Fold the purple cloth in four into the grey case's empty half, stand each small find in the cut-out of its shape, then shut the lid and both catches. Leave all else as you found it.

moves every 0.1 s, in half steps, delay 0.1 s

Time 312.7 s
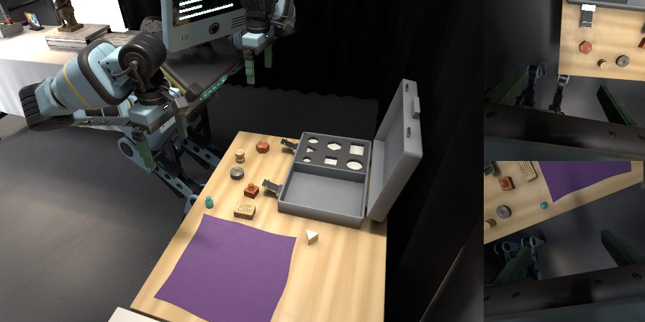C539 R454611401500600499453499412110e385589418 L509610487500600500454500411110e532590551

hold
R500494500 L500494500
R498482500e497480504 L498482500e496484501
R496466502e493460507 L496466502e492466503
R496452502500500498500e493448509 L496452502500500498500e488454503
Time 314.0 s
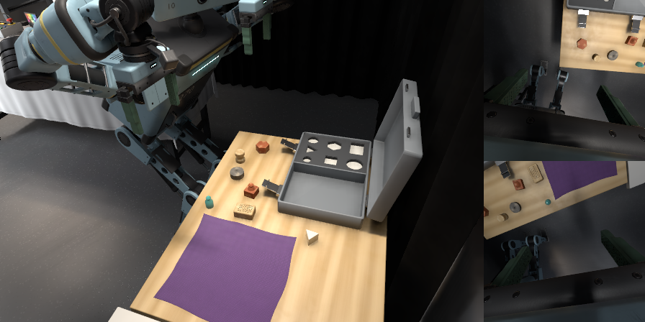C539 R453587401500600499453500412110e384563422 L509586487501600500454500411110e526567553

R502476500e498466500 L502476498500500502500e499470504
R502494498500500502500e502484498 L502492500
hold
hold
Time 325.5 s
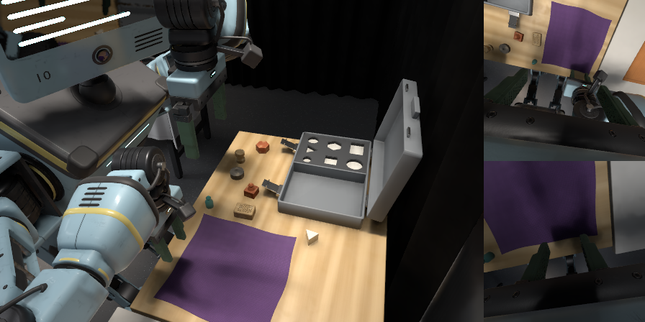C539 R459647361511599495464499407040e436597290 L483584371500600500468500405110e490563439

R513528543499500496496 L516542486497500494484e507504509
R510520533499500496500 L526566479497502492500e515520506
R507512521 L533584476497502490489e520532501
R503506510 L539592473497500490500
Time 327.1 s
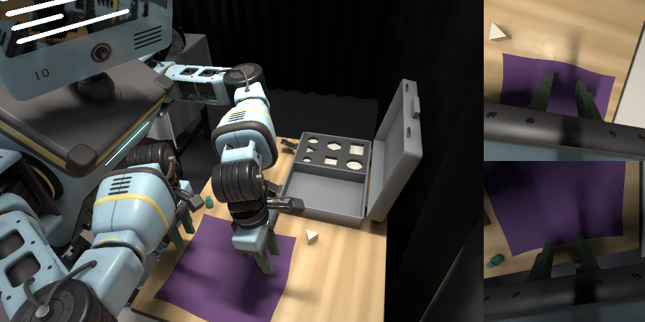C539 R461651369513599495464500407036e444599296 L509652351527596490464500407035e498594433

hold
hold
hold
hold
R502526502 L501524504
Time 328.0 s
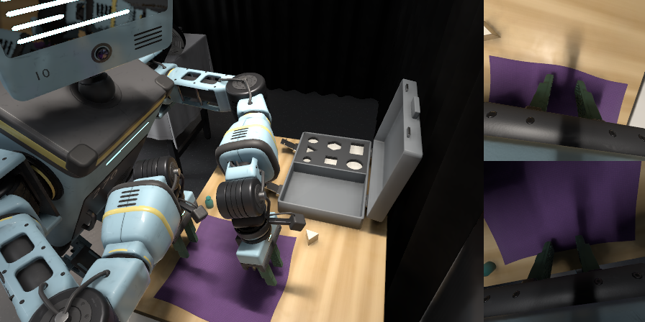C539 R462662370513599494464500407036e445606297 L510663352527596490464500407035e499600433

R500532500 L498530500
R500516500 L500518500
hold
R500506500500500500500
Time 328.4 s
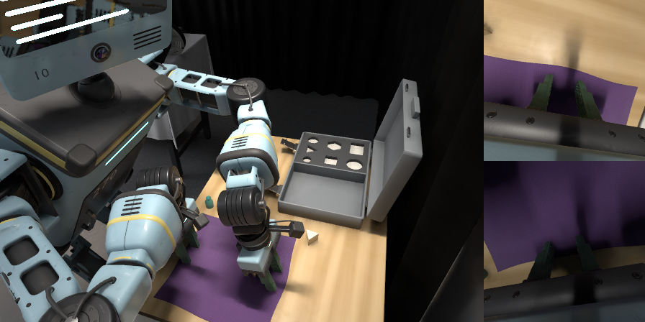C539 R462666370514599495464500407036e445609297 L510666352528596489464500407035e499602433

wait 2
R498506500500500500490 L500506500500500500490
R498506498500500500490 L500506498500500500490
R498506496498500502490 L499506496500500500490
R497506494498500502490 L499506496500500500490
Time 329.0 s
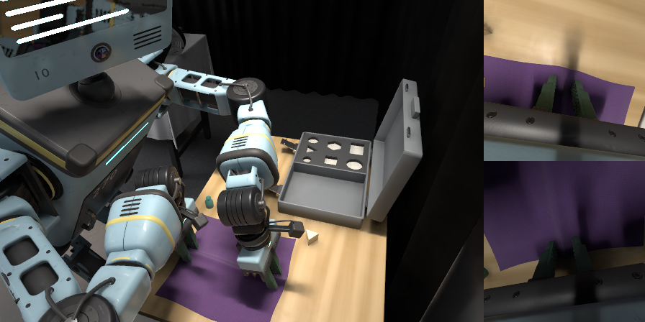C539 R462666370515599495464501407020e444609297 L510666351528595489464500407020e499602433

R499506494500500502491 L499506496500500500490
R499506494500500500492 L499506496500500502492
R497506494498500500495 L499506496
R497506494 L498506496500500500495
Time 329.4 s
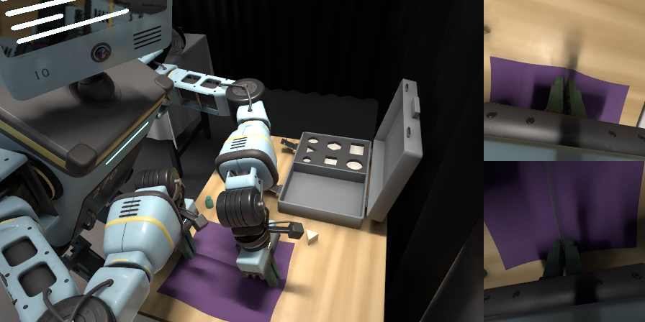C539 R461666369515599495464501407003e444609296 L510666351527596489464500407006e499603432

R497506494
L499506496
hold
R499506496500500502500 L500506498
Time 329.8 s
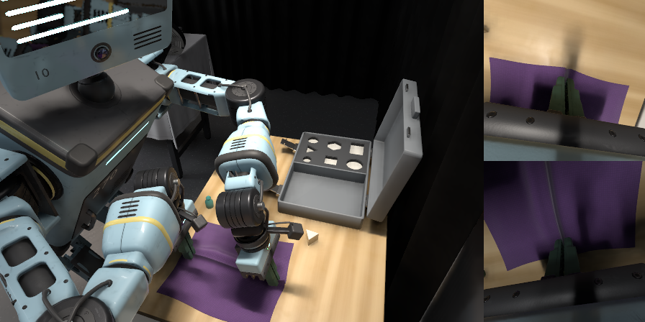C539 R461666369514599495464500407003e443609296 L509666350528595489464500407002e498603432

hold
hold
R499480496494500503500 L500480498494502503500e505482507
R497452494487500506500 L499452496489502505500
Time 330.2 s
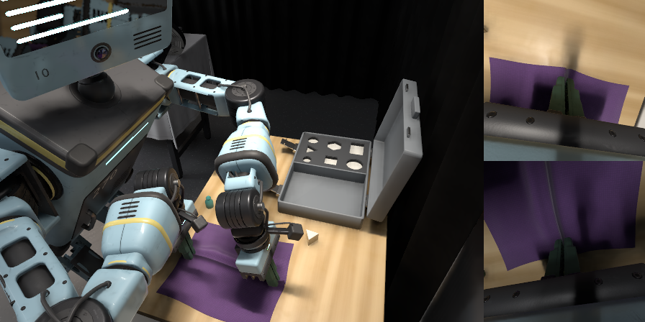C539 R461666368514599495464500407003e444608296 L509666350528595489464499407002e499601433

R499426494481500506500e525434525 L499426496483500506500
R497414490477500507500e522406529 L495414493479500509500
R496406486475502507500e511374537 L495406489475500509500
R494406483473502509500e499372538 L494406485475500511500
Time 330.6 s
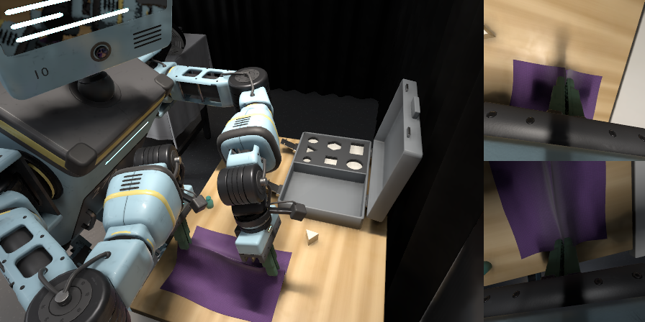C539 R460649367509598481465485408003e448588302 L509650349522594476464485408002e502594439

R494418485475502509500e492396535 L494420485477500509500
R495440489481500508500e489424528 L495442489483500506500
R499468492e490456515 L497468494490500503500
Re497488504 L500490498
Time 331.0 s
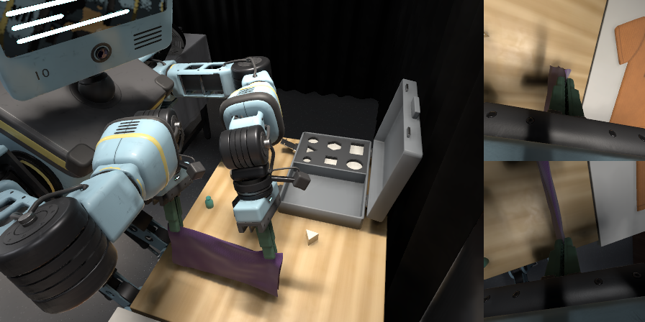C539 R459634364503594466466469411003e446571308 L508635346517591462465470411002e503591443

R500500498
hold
hold
hold
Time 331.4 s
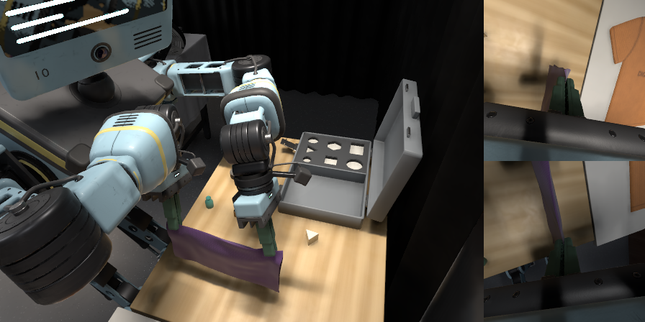C539 R459633364503594466466469411003e446571308 L508634346517591462466469411002e503591443

hold
R506520513496500501500 L505520511498500500500
R511540527494500503500 L511540525494500503500
R515554538492500503500 L517554538492500503500
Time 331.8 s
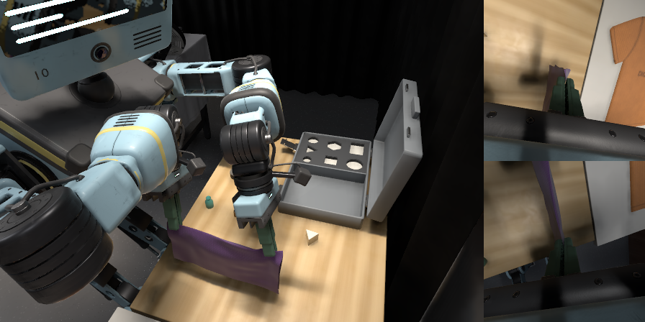C539 R460636366502594465466468412003e450573312 L508637347517591461465468412002e505594447

R515558540492500501500 L517558542492500503500
R515556542494500501500 L516558544494500503500
R517554542496500501500 L518554544494500503500
R518550544496500501500 L518550544494500503500e511526553
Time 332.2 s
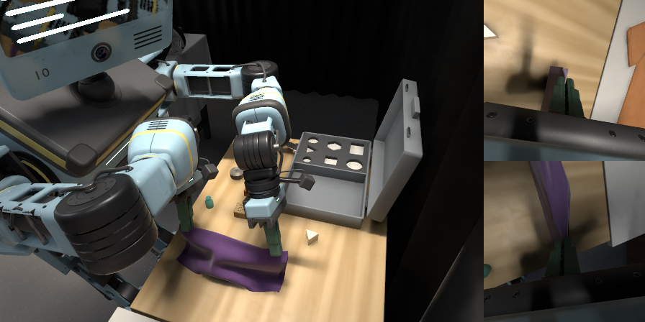C539 R463648374500592460466463414003e459580324 L512649356515589456466463413002e509603458

R516544544496500502500 L517544542494500503500
R515536540496500502500 L515536540
R513530537496500501500e518516548 L515532536496500501500
R512528535496500501500e514510549 L514528534496500501500
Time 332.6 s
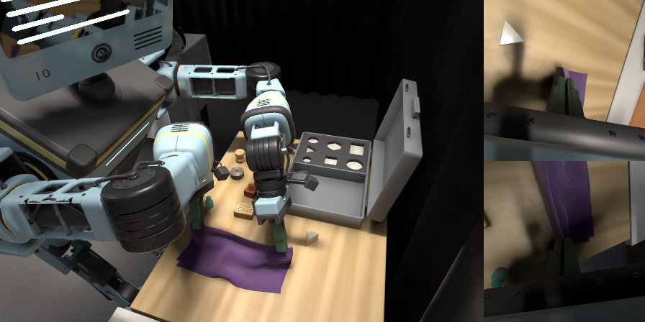C539 R467657383499590457467459415003e464585335 L515658365513588454467460415002e510607469

R515526536e512512547 L514526534496500502500
R512524535498498500500e511520539 L513526537496500502500
R512518531498498500500 L512518531
R506514517498500500500 L506514519
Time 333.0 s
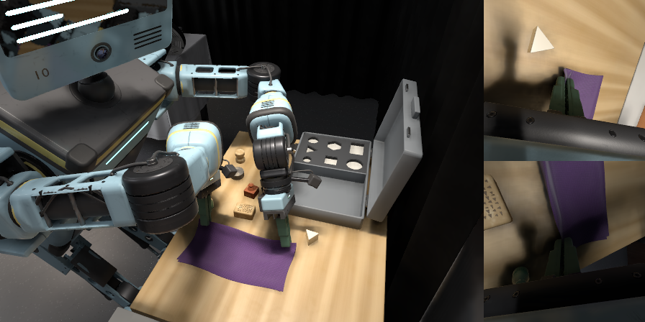C539 R470663391499589455468457416003e467589344 L518663373512586451467457416002e510611477

hold
hold
R500500500
hold
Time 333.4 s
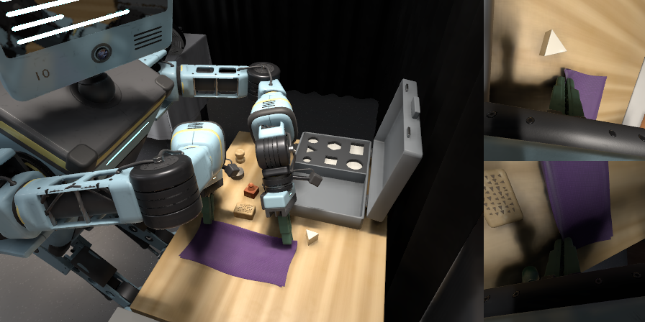C539 R470664392498589454467456416003e467589345 L519665374512586451467457416002e510611478

hold
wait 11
R500500500500500500516 L500500500498500500516
hold
L500500500500500500500
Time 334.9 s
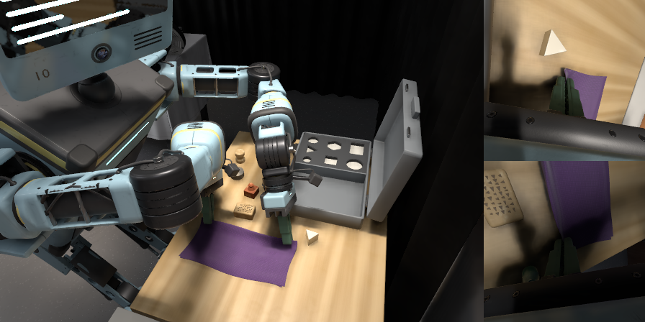C539 R470664392498589455467457416015e467589345 L519665374512586450467456416014e510611478

hold
R500496500 L500496500
R499482506 L497482510
R497466508500498500500 L494468519500502500500
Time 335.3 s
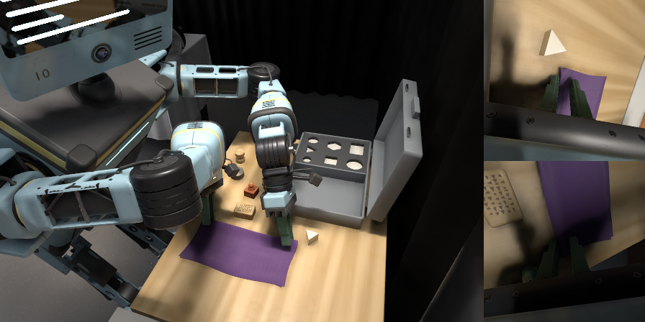C539 R470663392498589455467457416019e467588346 L519664374512586451467457416018e510611479

R497466490504486499500 L490466517501512496500
R497474464510472501500 L485470512503524494500
R497480448514464500500 L483476508505530491500
R497484442514464500500 L481478508505534491500e499478508
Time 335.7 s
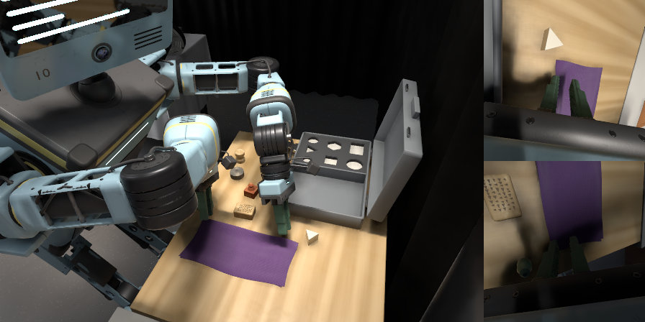C539 R470656388505591459479461410019e464584335 L516657378510586450456459420018e510607482

R495484444512464500500 L479478509505536489500
R497484444512464500500 L481476508505534489500
R497486444512466500500 L479482509505534491500
R501486445512466500500 L479482507505534491500
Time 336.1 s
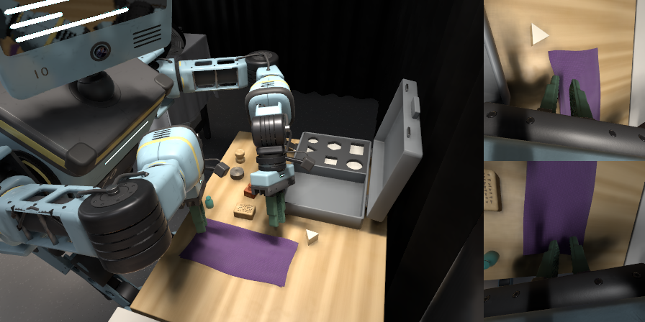C539 R469653376515595472504471405019e455582315 L512652380504588452434466433018e510604483

R508488451512466498500 L477486507505536489500
R513492458512466498504 L476490505505536489504
R512496470512466500500 L480494505505534489500
R512498480512464500505 L482498504505534491505e501490492
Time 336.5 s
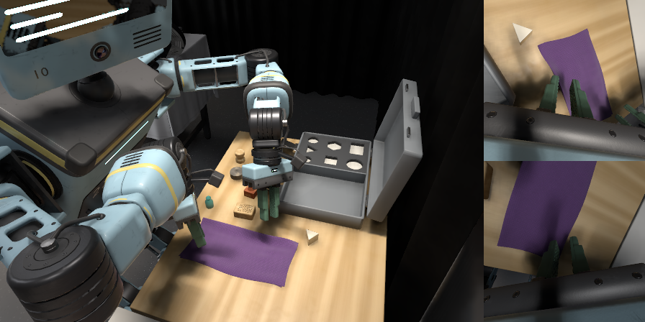C539 R471651366523596485528479406023e443585299 L507650381498589455416474452022e510602483

R512500486514464500500e454514453 L482500504505534491500
R514502486514464500504 L482500502505534489505
R516502486512464498500 L482500502505534489500
R516502486512464498505 L482504502505536489504
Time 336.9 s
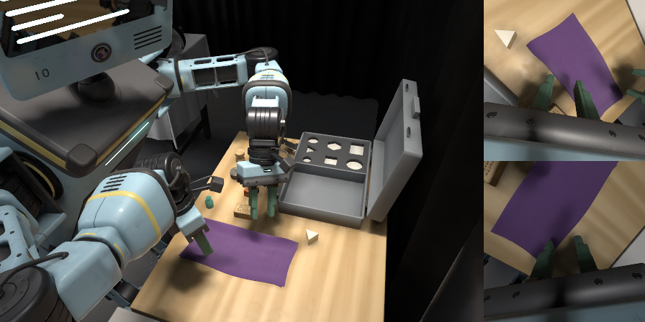C539 R474651362525597501552487416032e434588289 L504649382494591459405482474032e510601481

R517502488514466500500 L482506502505536489500
R519502490514466500504 L482506502505534491505
R521502489514464498500 L482506502505534491500
R519504490514464498505 L482508502505534489504
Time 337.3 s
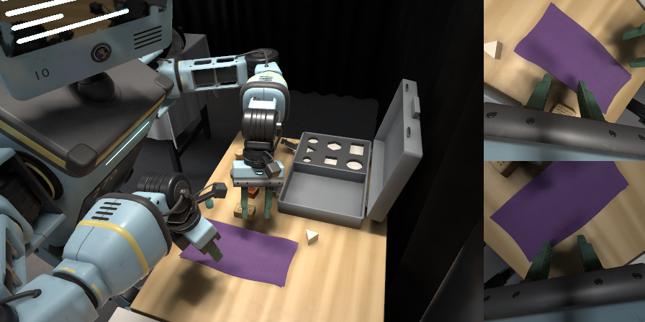C539 R477651359524596517572494431041e426594283 L500650382491593464401490499041e510601479

R519504488512464498500 L480508503505534489500e500492486
R519502488512464498504 L482508502505534489505e500490486
R519502490514464498500 L482506502505534489500
R517504490512468500500 L482508502505532491500
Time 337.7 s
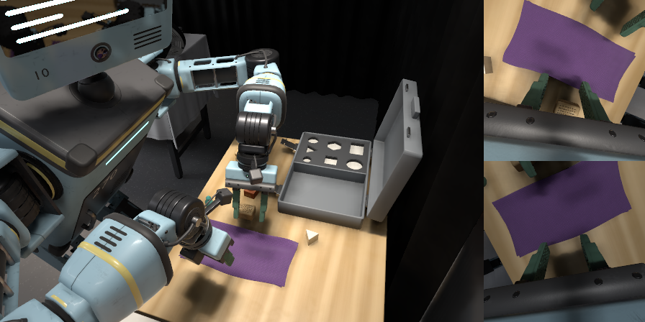C539 R481652357519593532588498453050e422598281 L496652383490595469403497525050e510600476

R511502493508480499500 L490504501503520496500
L496502501502508498500
hold
L500500500
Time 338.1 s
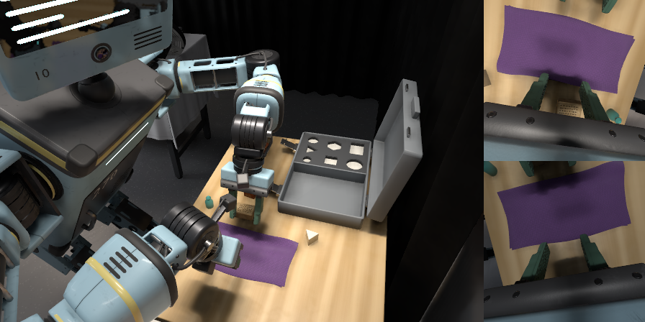C539 R483652355515591538593500464050e421600280 L494653383489596473407500537050e510600474

R502504502e504490503 L502504498
R508520513498498500500e517500508 L499524490500498500500
R515536526500496500500e530514514 L498544482500496500500
R515546526500496502500 L498550482
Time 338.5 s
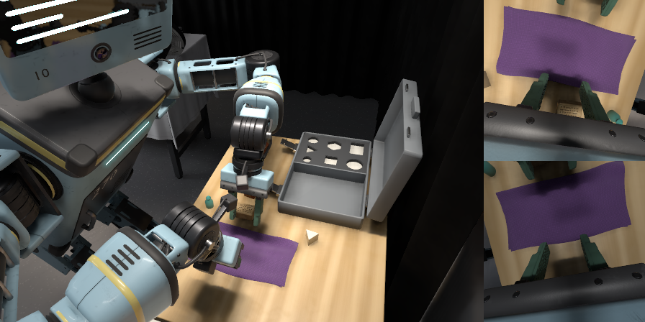C539 R484655357515591538593500464050e425601282 L493656382490596473407500536050e510603472

R513540521 L500542486500496500500
R505536511 L497536494
R502530504 L500528498
R500518500 L500516500
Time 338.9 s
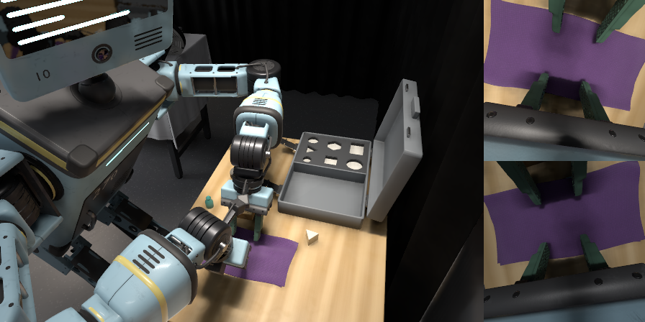C539 R487664361513591538594501466050e428604284 L493665380490596473406500534050e510607470

L500506500
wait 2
R500504500
R500508500
R500508500
hold
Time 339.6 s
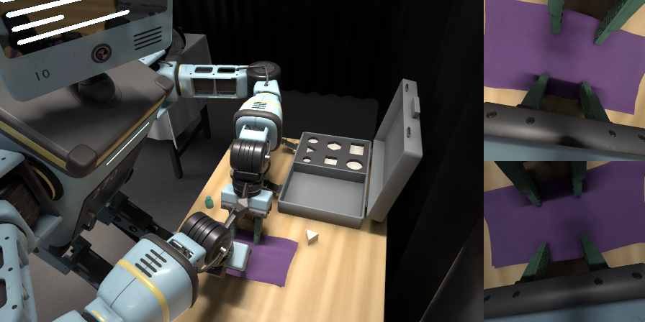C539 R487665361514591538594500466050e428605284 L493666379490596473406500534050e510608470

hold
R502508500500500500490 L502504500500500500490
R502506500500500500490 L504504498500500500490
R504506499500500500490 L504504498500500500490
R504506499500500500490 L504504499500500500490
R504506498498500500490 L506504499500500500490
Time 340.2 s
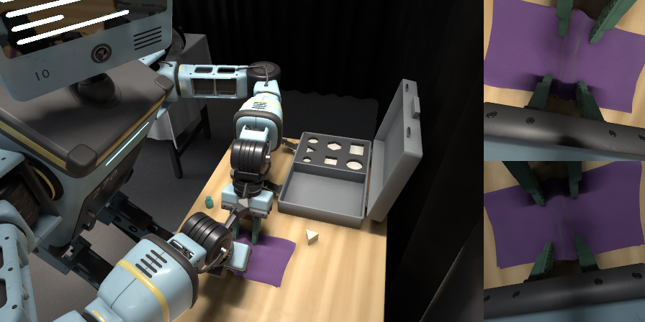C539 R487665361514591539594500466030e428605284 L493666379490596472406500534030e510608470

R504506498498500500490 L506504499500500502490
R504506498500500500490 L504504499500500500490
R504506498500500500490 L504504499500500500490
R504506498500500500493 L504504499500500500493
